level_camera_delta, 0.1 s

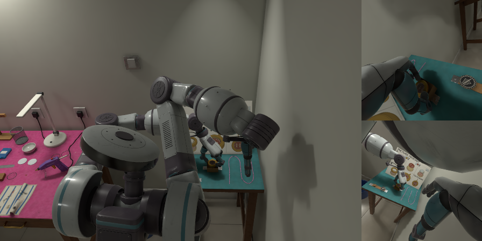R 194 763 750, 0 100 0, 19 0 98, 119, tips 21 -14 152, 30 130 154, 6 130 155. L 85 1105 1059, 0 100 1, -80 -1 60, 26, tips 30 -26 133, 25 -89 136, 9 -56 78. Base. Camera 1145, -5 60 80, 100 8 0

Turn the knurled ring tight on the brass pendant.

R501500500 L501502500500501500501t500501500i500499500m500501501 B500500500
